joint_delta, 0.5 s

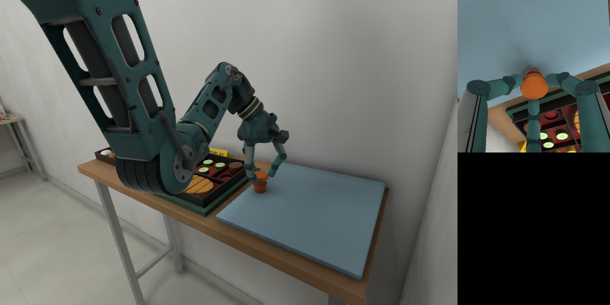R joints -16 6 109 -37 -96 -121, 436 30 61, 1 0 -100, -59 80 -1, 40, tips 0 -28 152, 25 14 153, -25 15 152. Torso joints 778. Base. Camera -25 -260 345, 71 60 -38, 61 -78 -9

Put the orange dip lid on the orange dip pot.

R500496483503515513485t500501500i497498499m503498499 B500500500
